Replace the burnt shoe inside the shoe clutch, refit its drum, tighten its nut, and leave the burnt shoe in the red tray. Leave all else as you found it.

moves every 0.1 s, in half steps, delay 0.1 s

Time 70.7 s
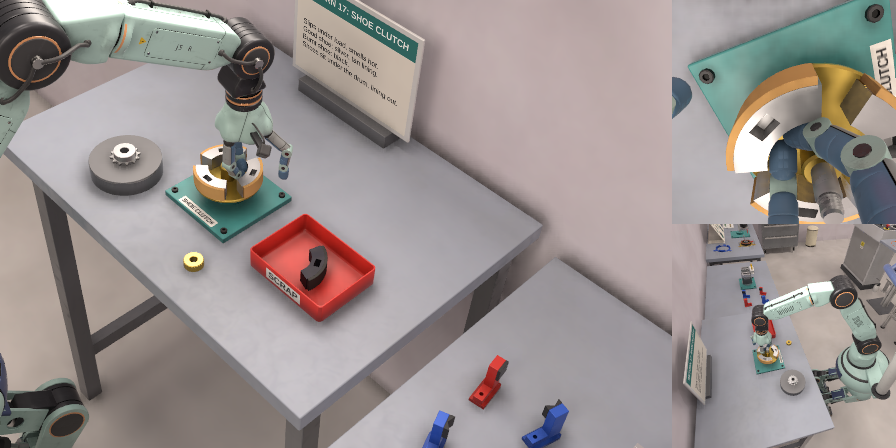C545 R481772550500600500400500509038t500436643i507504647m493504647e412679505

Rt500511502
hold
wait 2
R498498500
R496492501
R498482501
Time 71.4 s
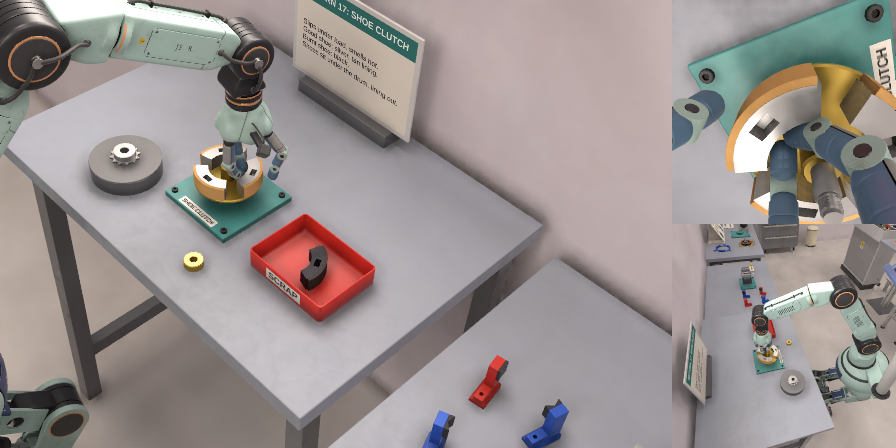C545 R481772550500600500400500509028t500451646i507504647m493504647e412679505

R500472500
R502464499
R502462499
R502476500
hold
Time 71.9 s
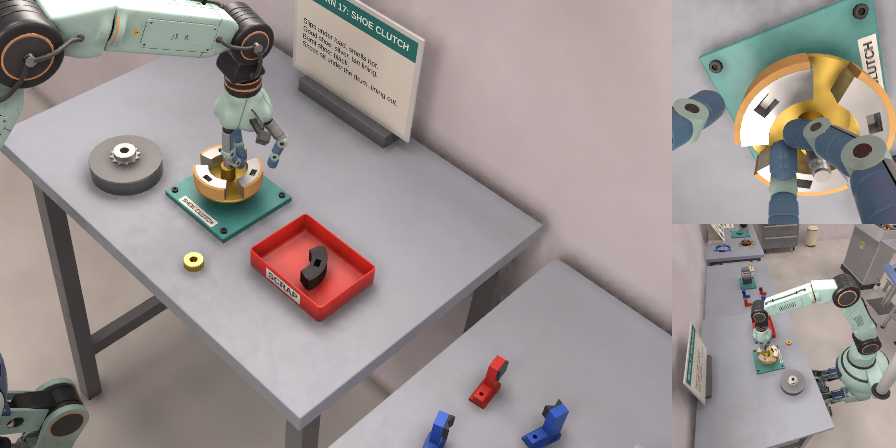C545 R481764550500600500400500509028t500451646i507504647m493504647e410677504

hold
hold
R500476500t500515500i512507500m488507501
R496450501t500503500i533519499m467519500
R474442506t500488500i541524500m459524500
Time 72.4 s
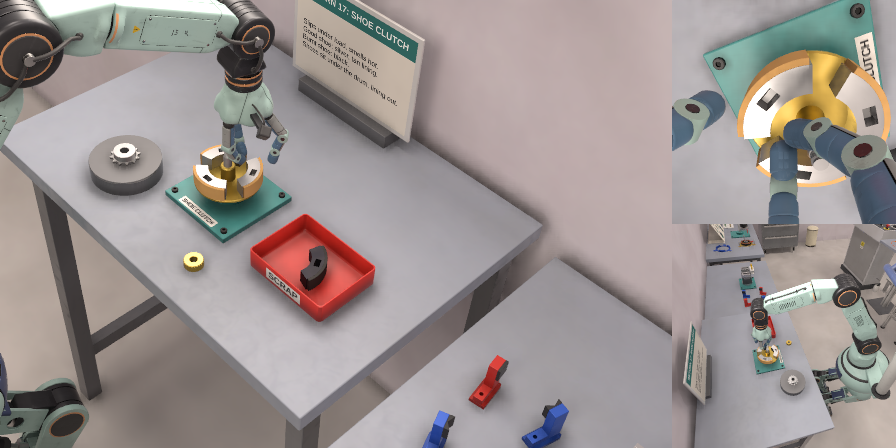C545 R481761550500600500400500509028t500454647i509505647m491505647e410677504

R449446514t500470500i543525499m457525499
R424468522500498500500t500464500i539523499m461523499
R406490528
R397500532
R398502530t500496499m497502499
